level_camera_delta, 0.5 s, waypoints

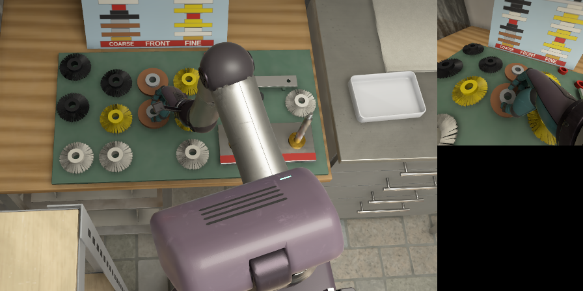R -72 1373 683, -50 87 -5, -10 0 100, 21, tips 16 21 124, 15 71 125, 7 44 71, -10 40 63, -21 39 56. Base. Camera 1411, 7 92 39, 100 -8 0

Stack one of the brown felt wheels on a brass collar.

R508437496500501499485t500508499i501492498m500500495r500501495l500501496 B500500500
